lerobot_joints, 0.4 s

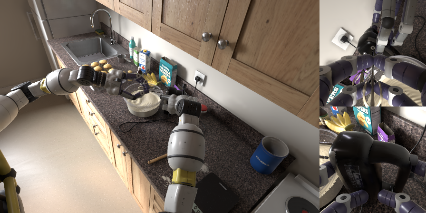R joints 79 3 -55 58 -108 57 -98, 1005 178 118, 44 69 -57, 81 -58 -7, 133, tips 29 -78 234, 29 81 234, -29 22 227, -29 -21 227. L joints 56 57 -41 117 -127 49 -110, 867 318 183, 84 -43 -32, -52 -48 -71, 0, tips 29 12 233, 29 -11 232, -29 -14 234, -29 14 234. Torso joints 531. Camera 348 -463 874, 48 58 -66, 80 -59 6
{"right_j1.pos": 78.8, "right_j2.pos": 3.2, "right_j3.pos": -55.5, "right_j4.pos": 58.4, "right_j5.pos": -107.8, "right_j6.pos": 57.2, "right_j7.pos": -97.8, "right_grip.pos": 66, "right_thumb_x.pos": 29.1, "right_thumb_y.pos": -78.0, "right_thumb_z.pos": 234.2, "right_index_x.pos": 29.5, "right_index_y.pos": 80.6, "right_index_z.pos": 234.5, "right_middle_x.pos": -29.5, "right_middle_y.pos": 21.6, "right_middle_z.pos": 227.0, "right_ring_x.pos": -29.5, "right_ring_y.pos": -21.3, "right_ring_z.pos": 227.2, "left_j1.pos": 56.3, "left_j2.pos": 57.3, "left_j3.pos": -40.9, "left_j4.pos": 117.2, "left_j5.pos": -127.3, "left_j6.pos": 49.2, "left_j7.pos": -110.1, "left_grip.pos": 0, "left_thumb_x.pos": 29.5, "left_thumb_y.pos": 12.3, "left_thumb_z.pos": 232.9, "left_index_x.pos": 29.5, "left_index_y.pos": -10.6, "left_index_z.pos": 232.5, "left_middle_x.pos": -29.5, "left_middle_y.pos": -13.8, "left_middle_z.pos": 234.1, "left_ring_x.pos": -29.5, "left_ring_y.pos": 14.0, "left_ring_z.pos": 234.1, "t1.pos": 530.8}

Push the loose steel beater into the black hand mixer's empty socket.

{"right_j1.pos": 78.7, "right_j2.pos": 3.3, "right_j3.pos": -55.4, "right_j4.pos": 58.5, "right_j5.pos": -107.7, "right_j6.pos": 57.2, "right_j7.pos": -97.7, "right_grip.pos": 59, "right_thumb_x.pos": 29.1, "right_thumb_y.pos": -48.0, "right_thumb_z.pos": 232.2, "right_index_x.pos": 29.5, "right_index_y.pos": 36.6, "right_index_z.pos": 230.4, "right_middle_x.pos": -29.5, "right_middle_y.pos": 23.9, "right_middle_z.pos": 228.3, "right_ring_x.pos": -29.5, "right_ring_y.pos": -23.4, "right_ring_z.pos": 228.2, "left_j1.pos": 56.9, "left_j2.pos": 55.7, "left_j3.pos": -41.3, "left_j4.pos": 116.5, "left_j5.pos": -128.8, "left_j6.pos": 50.3, "left_j7.pos": -109.3, "left_grip.pos": 0, "left_thumb_x.pos": 29.5, "left_thumb_y.pos": 12.8, "left_thumb_z.pos": 233.7, "left_index_x.pos": 29.5, "left_index_y.pos": -11.1, "left_index_z.pos": 233.2, "left_middle_x.pos": -29.5, "left_middle_y.pos": -10.7, "left_middle_z.pos": 233.1, "left_ring_x.pos": -29.5, "left_ring_y.pos": 11.0, "left_ring_z.pos": 233.0, "t1.pos": 530.9}
